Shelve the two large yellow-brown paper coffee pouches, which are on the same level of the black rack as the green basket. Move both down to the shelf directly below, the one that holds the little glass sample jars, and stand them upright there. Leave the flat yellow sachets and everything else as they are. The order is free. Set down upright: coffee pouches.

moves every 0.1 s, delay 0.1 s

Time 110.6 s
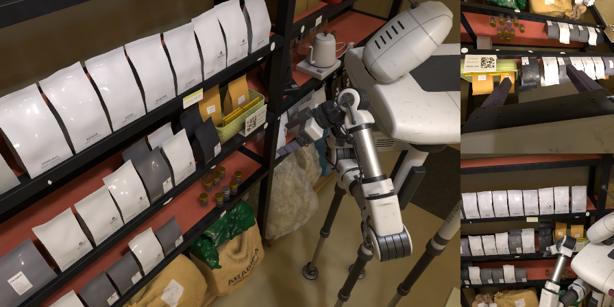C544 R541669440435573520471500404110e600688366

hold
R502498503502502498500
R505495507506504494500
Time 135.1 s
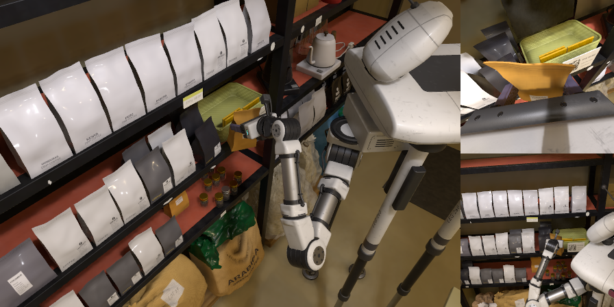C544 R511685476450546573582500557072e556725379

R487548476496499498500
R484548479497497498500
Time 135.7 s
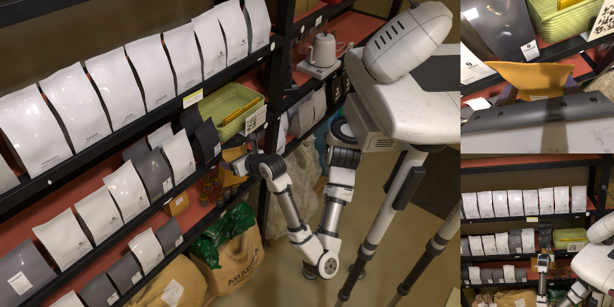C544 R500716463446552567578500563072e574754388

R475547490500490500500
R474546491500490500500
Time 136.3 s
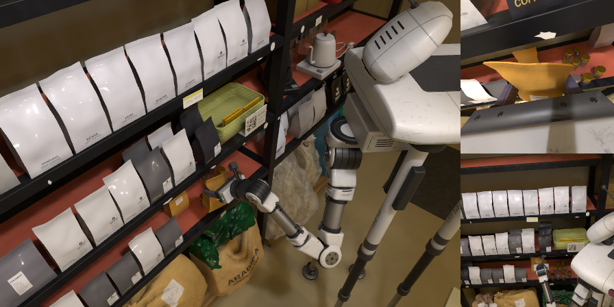C544 R483745458434551554563500577072e586776410

R464539506498493498500e491507515
R463537510497493497500e484502508
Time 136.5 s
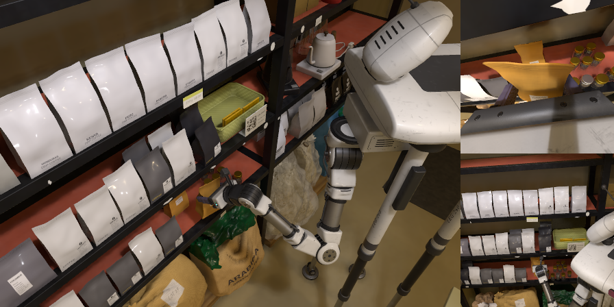C544 R476754459431553550559500581072e586779415

R462535512497494496500e478497502
R464532515497496496500e475494499
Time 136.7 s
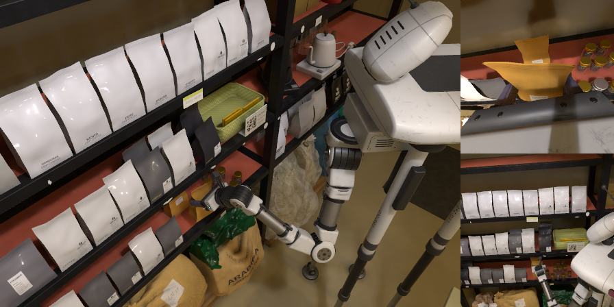C544 R468762461431556546555500583072e583779416

R470529515497497496500e476494499
R477526513498498497500
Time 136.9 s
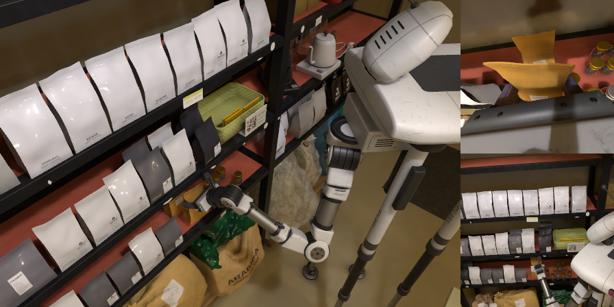C544 R460769464432559543554500584072e578778416

R486523509499499498500
R493521505
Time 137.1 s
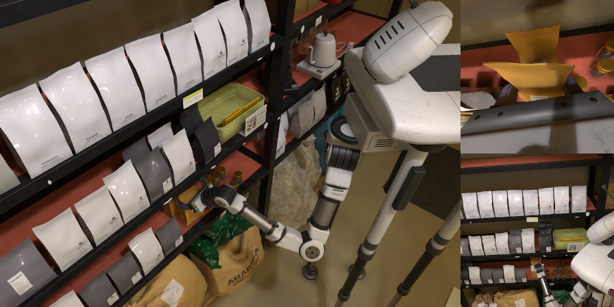C544 R456775467433561542553500585072e574777417

R497518502
R499514500
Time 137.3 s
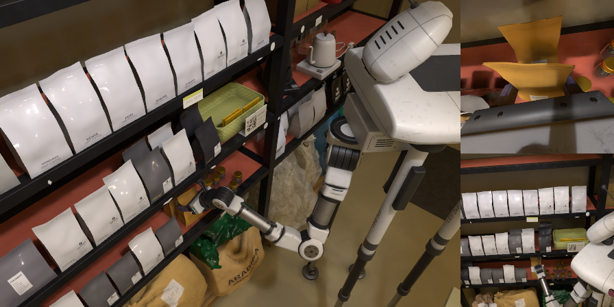C544 R455780468433561541553500585072e574778418

R500507499
hold
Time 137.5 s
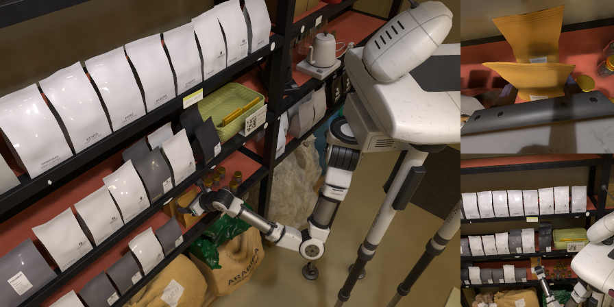C544 R455782468432561541552500585072e575779420

hold
hold
R500501501
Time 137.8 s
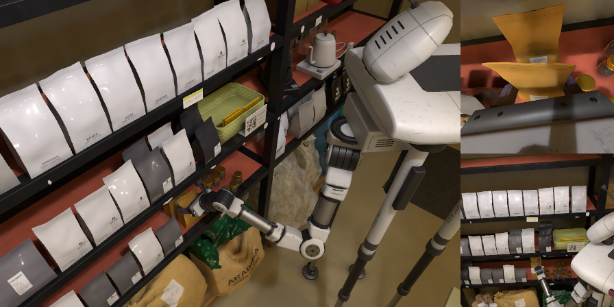C544 R455782468432561541552500585072e576779420

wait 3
R500501500500500499538
hold
hold
